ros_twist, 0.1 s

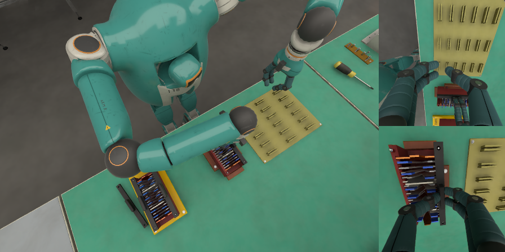R 423 41 85, -1 11 -99, 0 99 11, 3, tips 0 -10 143, 12 10 146, -12 10 146. L 345 262 186, 1 0 -100, 100 -2 1, 11, tips 0 15 145, 12 -14 146, -12 -14 147. Base. Camera 500 -175 713, -32 17 -93, 53 85 -3

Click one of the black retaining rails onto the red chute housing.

right_twist: {linear: {x: 0.000, y: -0.001, z: 0.013}, angular: {x: 0.00, y: 0.00, z: 0.00}}
right_gripper: {position: 0.000}
right_thumb: {thumb_x: 0.000, thumb_y: 0.000, thumb_z: 0.000}
right_index: {index_x: 0.000, index_y: 0.000, index_z: 0.000}
right_middle: {middle_x: 0.000, middle_y: 0.000, middle_z: 0.000}
left_twist: {linear: {x: 0.000, y: 0.000, z: 0.000}, angular: {x: 0.00, y: 0.00, z: 0.00}}
left_gripper: {position: 0.011}
left_thumb: {thumb_x: 0.000, thumb_y: 0.000, thumb_z: 0.000}
left_index: {index_x: 0.000, index_y: 0.000, index_z: 0.000}
left_middle: {middle_x: 0.000, middle_y: 0.000, middle_z: 0.000}
cmd_vel: {linear: {x: 0.000, y: 0.000}, angular: {z: 0.00}}
